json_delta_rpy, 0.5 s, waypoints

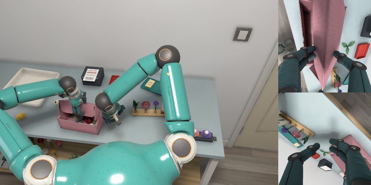R 399 -46 168, 39 -19 -90, -29 90 -31, 24, tips 0 -21 145, 12 20 147, -12 20 146. L 510 110 149, 26 -12 -96, 87 -40 29, 46, tips 0 32 145, 12 -31 146, -12 -32 147. Base. Camera -336 1 1068, 68 -15 -71, -22 -97 0

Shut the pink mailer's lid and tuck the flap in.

{"right": {"position": {"x": 0.4, "y": 0.1, "z": -0.1}, "rotation": {"roll": -0.1, "pitch": -0.1, "yaw": -0.1}, "thumb": {"thumb_x": 0.0, "thumb_y": -0.1, "thumb_z": 0.0}, "index": {"index_x": 0.0, "index_y": 0.3, "index_z": -0.7}, "middle": {"middle_x": 0.0, "middle_y": 0.1, "middle_z": 0.0}}, "left": {"position": {"x": -2.8, "y": 2.3, "z": -6.9}, "rotation": {"roll": -1.1, "pitch": -2.7, "yaw": 0.0}, "grip": 0.24, "thumb": {"thumb_x": 0.0, "thumb_y": -5.0, "thumb_z": -1.0}, "index": {"index_x": 0.0, "index_y": 2.2, "index_z": 0.0}, "middle": {"middle_x": 0.0, "middle_y": 2.0, "middle_z": 0.0}}}
